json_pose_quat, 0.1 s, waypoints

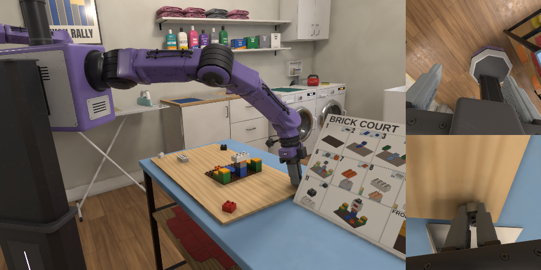R 227 -768 36, -10 -18 -98, 88 -47 0, 15. L 479 292 387, 0 0 -100, 0 -100 0, 94. Camera -642 -679 444, 93 25 -27, 24 -97 -6
{"right": {"position": [0.227, -0.768, 0.036], "rotation": [0.054, 0.854, 0.510, -0.088], "gripper": 0.015}, "left": {"position": [0.479, 0.292, 0.387], "rotation": [0.000, -1.000, 0.000, 0.000], "gripper": 0.094}}

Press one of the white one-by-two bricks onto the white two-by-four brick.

{"right": {"position": [0.231, -0.744, 0.065], "rotation": [0.054, 0.856, 0.506, -0.088], "gripper": 0.000}, "left": {"rotation": [0.000, -1.000, -0.002, 0.000]}}
